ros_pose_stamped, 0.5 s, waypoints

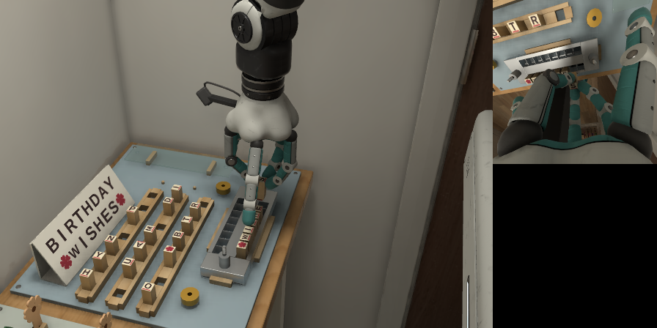R 431 -236 85, 0 0 -100, -90 -43 0, 11, tips 0 -13 146, 102 -33 138, 8 10 146, -9 12 147, -102 -33 138. Base. Camera 234 445 597, 25 -78 -57, -95 -31 0
pose: {position: {x: 0.4308, y: -0.2358, z: 0.0852}, orientation: {x: -0.845, y: 0.535, z: 0.000, w: 0.000}}
gripper: {position: 0.0114}
thumb: {thumb_x: 0.0000, thumb_y: -0.0130, thumb_z: 0.1463}
index: {index_x: 0.1016, index_y: -0.0333, index_z: 0.1384}
middle: {middle_x: 0.0077, middle_y: 0.0104, middle_z: 0.1456}
ring: {ring_x: -0.0088, ring_y: 0.0123, ring_z: 0.1470}
little: {little_x: -0.1020, little_y: -0.0333, little_z: 0.1380}
base: {forward: 0.0000, left: 0.0000, turn_left: 0.000}

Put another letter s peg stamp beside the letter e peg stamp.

pose: {position: {x: 0.4297, y: -0.2360, z: 0.0586}, orientation: {x: -0.845, y: 0.535, z: 0.000, w: 0.000}}
gripper: {position: 0.0000}
thumb: {thumb_x: 0.0000, thumb_y: -0.0101, thumb_z: 0.1449}
index: {index_x: 0.1024, index_y: -0.0337, index_z: 0.1378}
middle: {middle_x: 0.0074, middle_y: 0.0096, middle_z: 0.1453}
ring: {ring_x: -0.0067, ring_y: 0.0078, ring_z: 0.1450}
little: {little_x: -0.1025, little_y: -0.0334, little_z: 0.1375}
base: {forward: 0.0000, left: 0.0001, turn_left: 0.001}
